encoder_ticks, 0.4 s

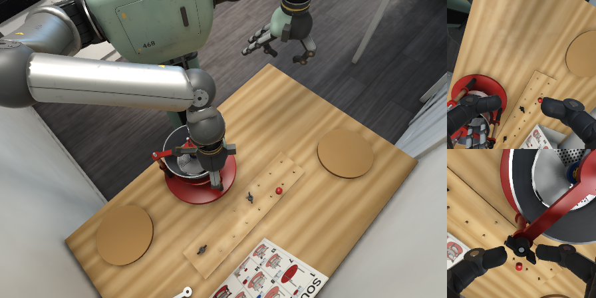R joints 118 9 -113 99 -68 24 17, 499 -7 200, 1 -2 -100, -95 31 -1, 28, tips 0 -24 128, 23 90 139, 0 22 130, -23 92 138. L joints 159 54 -121 136 -84 46 28, 344 262 353, 0 0 -100, 71 70 0, 40, tips 0 29 129, 23 -102 129, 0 -28 130, -23 -102 129. Torso joints 779. Base. Camera 766 -39 873, -42 10 -90, 37 93 -7
3396,2148,759,3169,1270,2327,2238,28,0,-24,128,23,90,139,0,22,130,-23,92,138,3859,2663,672,3597,1095,2566,2370,40,0,29,129,23,-102,129,0,-28,130,-23,-102,129,779,0,0,2048

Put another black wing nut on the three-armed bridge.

3427,2169,714,3093,1264,2380,2043,27,0,-23,129,23,101,130,0,22,130,-23,102,130,3857,2660,672,3596,1095,2566,2371,40,0,29,128,23,-102,130,0,-29,131,-23,-103,130,779,0,0,2048
